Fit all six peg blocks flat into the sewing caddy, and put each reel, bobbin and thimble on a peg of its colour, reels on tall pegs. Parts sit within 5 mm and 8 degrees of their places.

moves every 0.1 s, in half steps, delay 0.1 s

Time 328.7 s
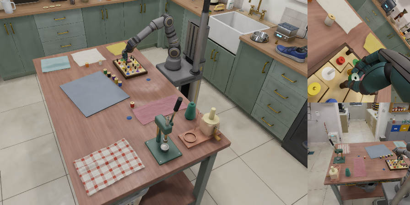C540 R456749676499600500451499587013t513526605i520551605m505552605e533671690

R611510502499534498500
R594520502499524498500
R561528501498514496500
R530530500
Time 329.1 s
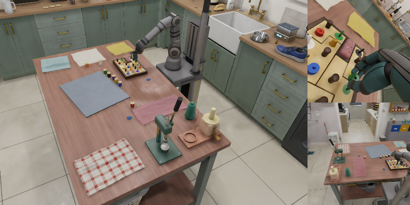C540 R476751677499600500470499595013t513526605i520551605m505552605e546669689

R508520499
hold
R499502498
hold
hold
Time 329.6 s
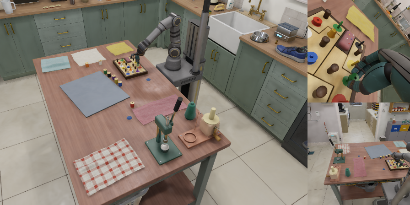C540 R479754676500600500471500596013t513526605i520551605m505552605e546669688

R498500501
R499502503497500499500
R497506503
R497508503497500499500
R498508501
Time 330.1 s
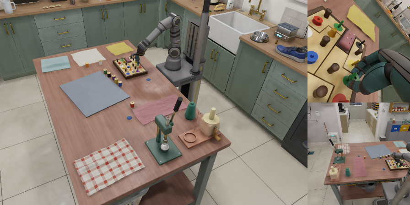C540 R479755676500600499471501596013t513526605i520551605m505552605e546669688

R498510501
R498510501t501507498
R498512501
R498512501
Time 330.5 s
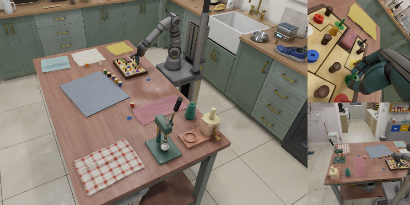C540 R478757677501600498471502596013t513526605i520551605m505552605e545669689

R500512500
R498510501
hold
hold
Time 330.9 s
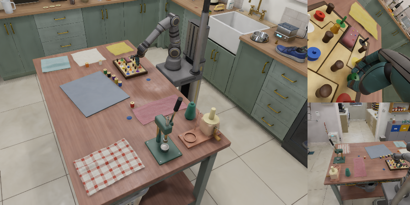C540 R478759677501600499471502596013t513526604i520552605m505552605e544669689

hold
R500500500t500503499i500499500m500498499
R500498500t499500500i500499500m500499500
Rt500499500i500501500m500501500
R498498501t500499500i500502500m500502500
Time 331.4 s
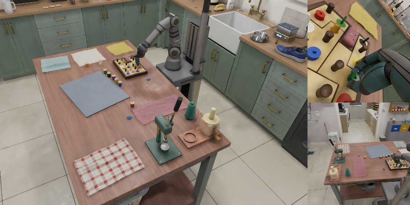C540 R478759677501600498471502596014t513525604i520552606m505552605e543669689

R498498501t500498500i500503500m500503500
R498496501t500497500i500503500m500503500
R498488501t500492500i500509500m500508500
R496478500t500492500i500509500m500509500
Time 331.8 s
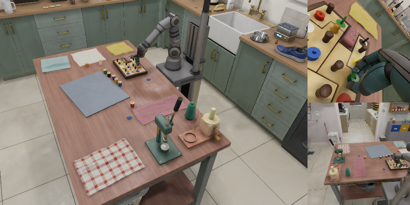C540 R478759677501600498471502596019t513523605i520555605m505555606e544669689

R482460503500494500500
R463448505500488500500
R435456510500478500500
R410472513500468500500
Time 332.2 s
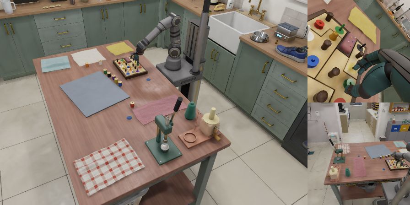C540 R476752677501600498468502595035t513516605i520563606m505564606e546669689

R396490515500460500500
R394496516501458502500
R394500516501458502500e441514520
R393500514501458502500
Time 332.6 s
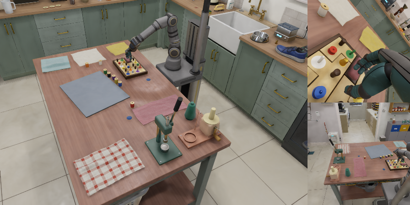C540 R458749679501600499448502585036t513515605i520563606m505564606e538670690

R393500514501458502500
R393500514499456503500
R393502514499456503500
R393500514499456503500
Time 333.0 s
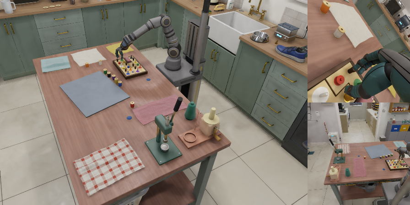C540 R439749682501600500427501568036t513515605i520563606m505564606e527673694

R393502514501458502500
R393500514501458502500
R393502514501458502500
R396504515499458503500e429566534
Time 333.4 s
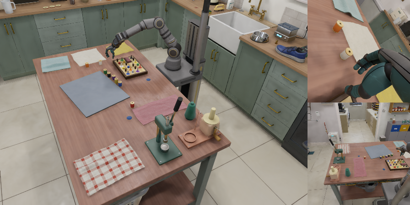C540 R419749684501600500411501546036t513515605i520563606m505564606e515680698

R405516511499464503500e432572528
R418526512499474503500
R448534504
R475534502
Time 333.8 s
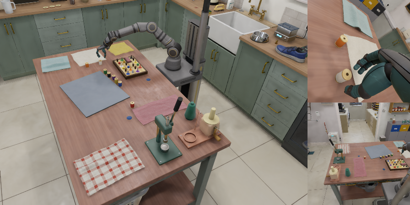C540 R402751687501600500403501525036t513515605i520563606m505564606e503693703

R494522500500498500500
hold
hold
hold
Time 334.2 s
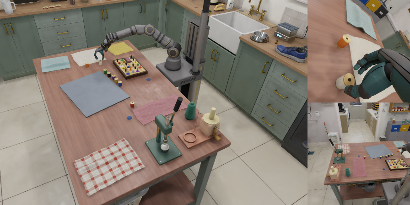C540 R399756687501600500403501522036t513515605i520563606m505564606e500697703

R499504498
R499512498499500503500
R499520498
R501522497
R502522499
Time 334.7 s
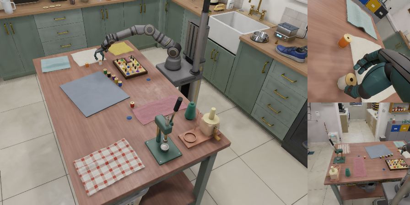C540 R398757687500600500403500522036t513515605i520563606m505564606e500697703

R500518500
hold
hold
hold
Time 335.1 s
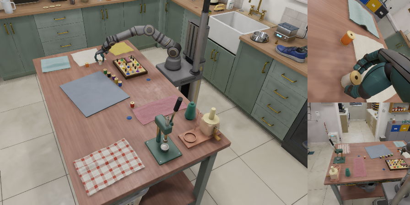C540 R399761687500600500403500522036t513515605i520563606m505564606e499698703

R500502500t500504500i500497500m500496500
R500504500t500506500i500494500m500494500
hold
Rt500501500i500499500m500499500
Rt500505499i500497499m500497499
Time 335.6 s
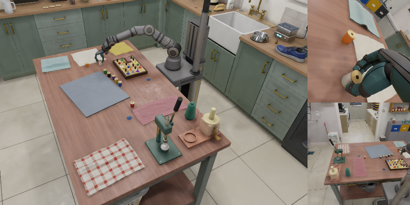C540 R399762687500600500403500522026t513520605i520559606m505559606e499698703

Rt500502500i500498500m500497500
Rt500503499m500498499
Rt500506499i500497500m500497499
Rt500510497i499495498m500495498
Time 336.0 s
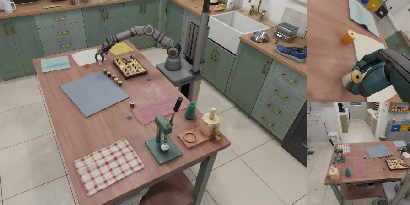C540 R399762687500600500403500522023t513521604i520557605m505557606e499698703

hold
Rt501510498i499495499m500494499
R500498500m500494498
R500486500
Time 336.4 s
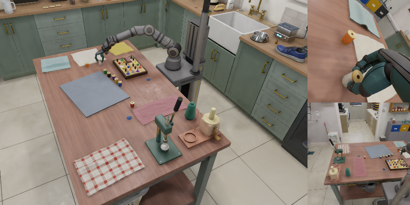C540 R399762687500600500403500522021t513523604i520556605m506557605e499698703

R504472498
R522456491
R545450483
R575450471
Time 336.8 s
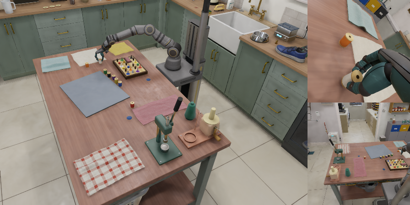C540 R400757686500600500403500522020t513523604i520555605m506556605e501696703

R598456464
R612462458
R617464458e596430482
R616466456e599440477
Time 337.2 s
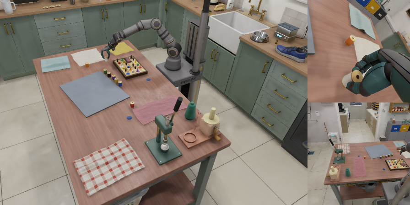C540 R416749680499600500403499522020t513523604i520555605m506556605e514681701

R615470459
R607478460
R592490466
R562506477
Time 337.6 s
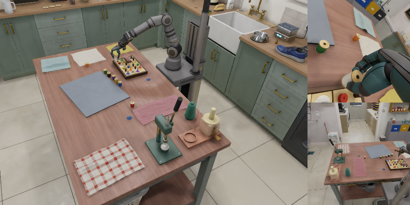C540 R437743673499600500403499522020t513523604i520555605m506556605e533671696

R531518487
R510518494
R502510499501500497500
hold
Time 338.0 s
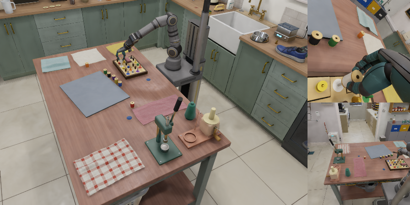C540 R445746670499600500403499522020t513523604i520555605m506556605e540669693

hold
hold
hold
R498502501496500502500
R496506502494500502500
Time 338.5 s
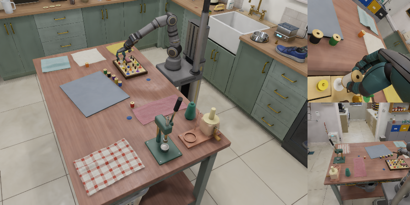C540 R446746670500600500403500522020t513523604i520555605m506556605e539669693

R496510502
R498510501
R500510500
R500512500
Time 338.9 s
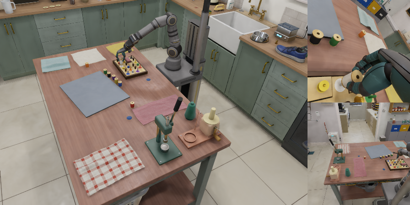C540 R445747670499600498403500522020t513523604i520555605m506556605e539670693

R500512500
R498512501
R498512501
R498512501
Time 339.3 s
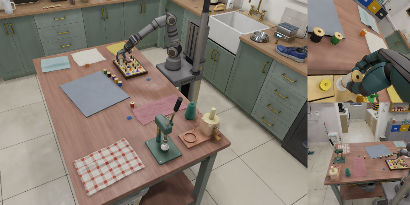C540 R445750670499600498403500522020t513523604i520555605m506556605e538670693

R500512500
R500510500
R500512500
R498512501
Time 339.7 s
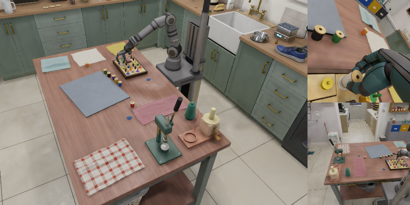C540 R445752670499600498403500522020t513523604i520555605m506556605e537670694

R498512501t500510497i500496499m499495499
R498510501
hold
hold
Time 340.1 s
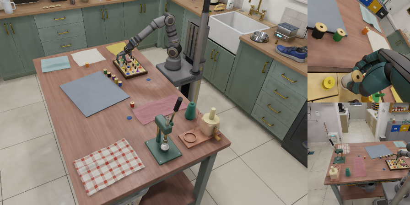C540 R445754670499600498403500522020t513523604i520555605m505557605e536670694

R500502500
hold
hold
R498498501t500507498i500497499m500496498
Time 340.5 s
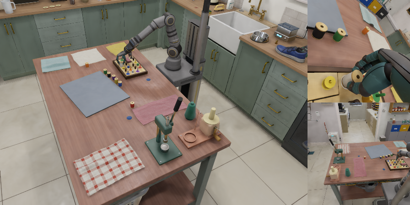C540 R445754670499600498403500522020t513523604i520555605m505557605e536670694

R498496501t500502500i500499500m500499500
Rt500499500i500501500m500501500
Rt500499500i500502500m500501500
Rt500498500i500502500m500502500
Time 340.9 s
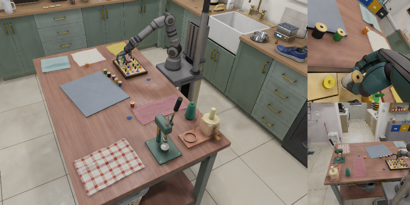C540 R445754670499600498403500522023t513521604i521556605m505558606e536670694

R498496501t500498500i500503500m500503500
R500488500t500495500i500506500m500506500
R497478497t500495500
R480468489
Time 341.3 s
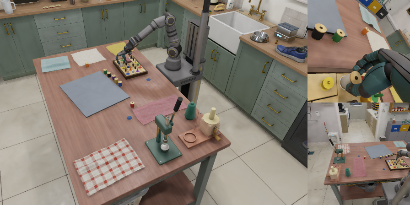C540 R445752670499600498403500522030t513518604i521561605m505562606e536670694

R459464478m500501500
R431474464
R408490450502500499500t500499500e398542516
R394504442e381560506
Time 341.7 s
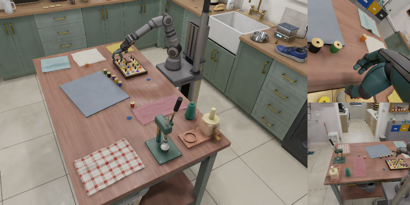C540 R437747665499600498403500522035t513516604i521563605m505564606e532672695

R394514442502500499500i499501500
R408526450
R427534459503500501500
R453536474
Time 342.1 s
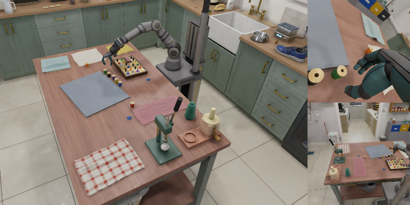C540 R419750655501600499403501523036t513515604i520564605m505564606e511684694

R477532486501500502500
R492520497
hold
R500502500
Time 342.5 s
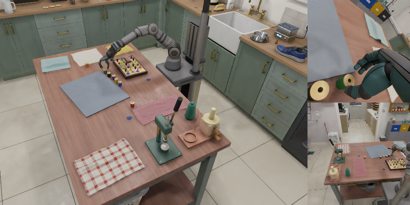C540 R414755652500600500403500523036t513515604i520564605m505564606e504690691

hold
hold
R500504500
R501510502
R501520502
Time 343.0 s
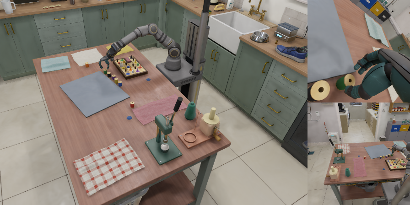C540 R414756652500600500403500523036t513515604i520564605m505564606e504690691

R500524500
R500522500
R500518500
hold
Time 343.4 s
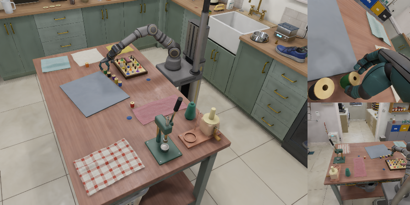C540 R414760652500600500403500523036t513515604i520564605m505564606e504691690

R500504500
hold
hold
R500502500t500505500i500495500m500494500
R500504500
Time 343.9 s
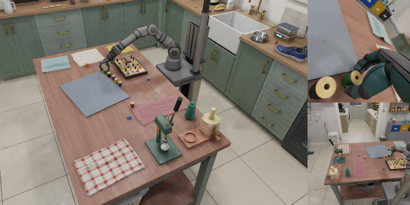C540 R414761652500600500403500523036t513515604i520564605m505564606e504691690

Ri500495500m500494500
Rt500504500i500495500m500496500
Rt500501500i500499500m500499499
Rt500503500i500498500m500497499
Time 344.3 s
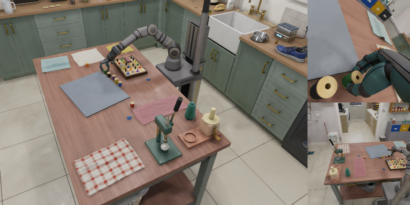C540 R415762652500600500403500523024t513520604i520557605m505557606e503691690

Rt500507498i500497499m500495498
Rt501510498i500495499m500494499
hold
Rt500509498i500496499m500494498
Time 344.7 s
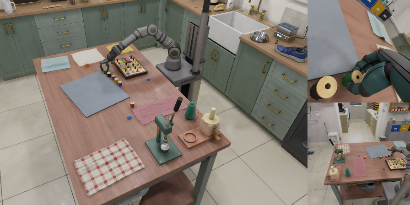C540 R414762652500600500403500523021t513522604i520555605m505556605e503691690

Rt500510498i499496499m500493498
R498498501t500506499i499497500m500495499
R498486501
R502472504m500495498
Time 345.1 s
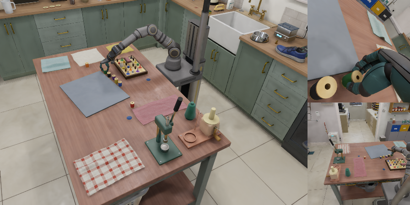C540 R414761652500600500403500523021t513522604i520555605m505556606e503691690

R515456520i500498499
R531450543e540458533
R550450568
R563456589
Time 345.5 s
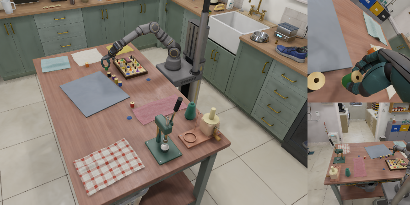C540 R418754657500600500403500523021t513522604i520555605m505556605e507687693

R571462598t500508498
R574466601t500510497i500497499m500494498
R575468603t500511497
R573470602
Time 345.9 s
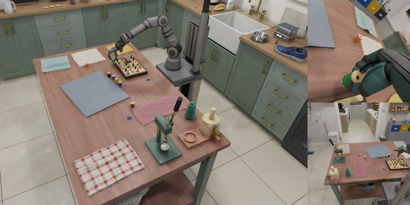C540 R431747675499600500403500523020t513522604i520555605m505556605e523675699

R565478594t500510498
R555488581
R537506554
R521518530
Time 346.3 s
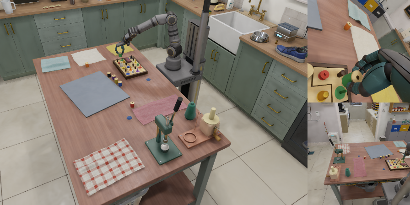C540 R442743692500600500403500523020t513522604i520555605m505556605e541669696

hold
R500508504
hold
hold
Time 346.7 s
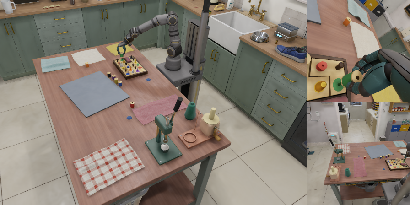C540 R444746694500600500403500523020t513522604i520555605m505556605e543669695

hold
R499502498501500497500
R498506496506500493500
R497508497508500492500
R496508500
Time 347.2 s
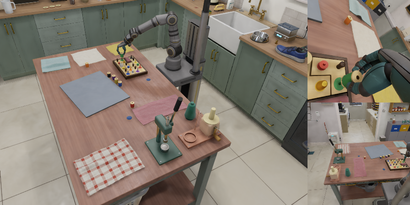C540 R444746694503600502403502523020t513522604i520555605m505556605e542669695

R498510501
R500510500
R500512500
R498512501
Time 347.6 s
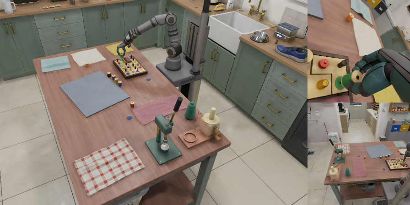C540 R444748694504600503403503523020t513522604i520555605m505556605e540669697

R498512501
R499510498
R500510500
R500512500
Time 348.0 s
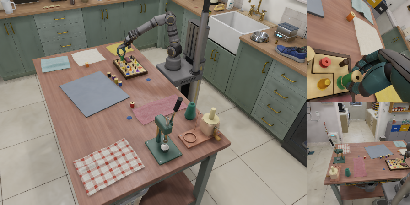C540 R444750694504600503403503523020t513522604i520555605m505556605e539670697

R498512501
R498512501
R498512501
R500512500
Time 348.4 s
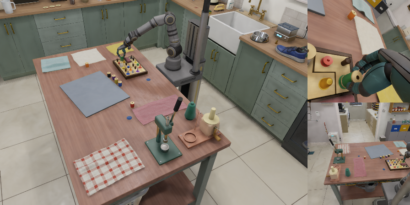C540 R444753694504600503403503523020t513522604i520555605m505556605e538670698

R499510498
hold
hold
hold
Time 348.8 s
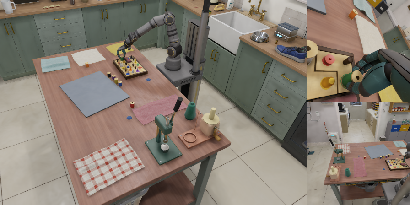C540 R444754694504600503403503523020t513522604i520555605m506556605e537670698

hold
hold
hold
hold
hold
hold
hold
hold
hold
Rm500493497
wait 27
R500498500t500509498i499498500m499494498
R500496500t500503499i500499500m500498499
Rt500499500i500501500m500501500
Rt500499500
